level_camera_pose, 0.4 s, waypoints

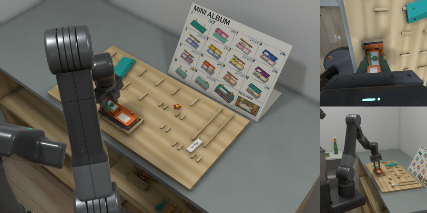R -180 1060 985, 1 98 19, 63 -16 76, 33. Camera 1145, 0 74 68, 100 0 0
R455765496501598519563484576033

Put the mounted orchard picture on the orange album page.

R455768496502598519562484577029
